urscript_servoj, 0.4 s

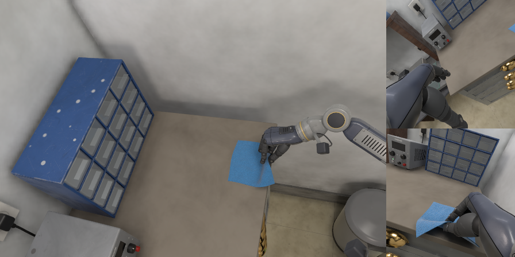R joints 81 34 -52 84 73 -61 -25, 526 -398 931, 33 40 -85, 94 -6 34, 0, tips 14 39 126, 16 53 126, 7 45 64, -10 42 57, -22 41 52. L joints -82 58 48 106 -61 -97 0, 426 -39 1065, 0 0 -100, -100 0 0, 96, tips 15 12 123, 21 -106 124, 4 -106 125, -13 -107 122, -28 -104 102. Torso joints 607. Camera 453 4 1787, 31 -47 -83, -94 -26 -21
servoj([1.4076, 0.5960, -0.9147, 1.4609, 1.2670, -1.0701, -0.4334]) # right
rq_move(255) # right
set_thumb([0.014, 0.039, 0.126]) # right
set_index([0.016, 0.053, 0.126]) # right
set_middle([0.007, 0.045, 0.064]) # right
set_ring([-0.010, 0.042, 0.057]) # right
set_little([-0.022, 0.041, 0.052]) # right
servoj([-1.4231, 1.0146, 0.8298, 1.8430, -1.0639, -1.6927, 0.0087]) # left
rq_move(0) # left
set_thumb([0.015, 0.012, 0.123]) # left
set_index([0.021, -0.106, 0.124]) # left
set_middle([0.004, -0.106, 0.125]) # left
set_ring([-0.013, -0.107, 0.122]) # left
set_little([-0.028, -0.104, 0.102]) # left
set_torso([0.607])

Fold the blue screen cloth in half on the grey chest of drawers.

servoj([1.1768, 0.8837, -0.9152, 1.2482, 1.2201, -1.1963, -0.1327]) # right
set_thumb([0.016, 0.054, 0.121]) # right
set_index([0.018, 0.039, 0.121]) # right
set_ring([-0.010, 0.042, 0.056]) # right
set_little([-0.021, 0.041, 0.052]) # right
servoj([-1.4230, 1.0145, 0.8299, 1.8441, -1.0637, -1.6931, 0.0078]) # left
